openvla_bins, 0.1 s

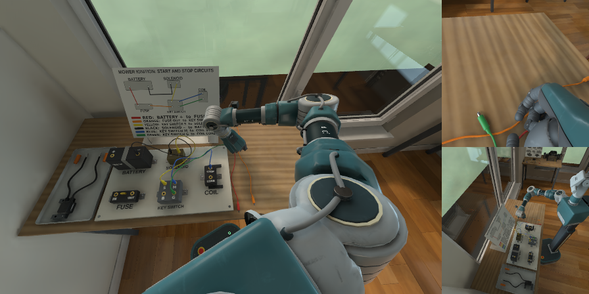R 76 -14 712, 8 17 98, 74 65 -17, 9, tips 17 30 107, 18 64 108, 6 44 74, -10 40 66, -22 39 60. Base. Head -29 57. Camera 645, 0 -54 -84

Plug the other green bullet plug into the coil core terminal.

129 127 130 132 130 124 25 128 128 128 128 128 128 128 128 128 128 128 128 128 128 128 128 128 128 128 128
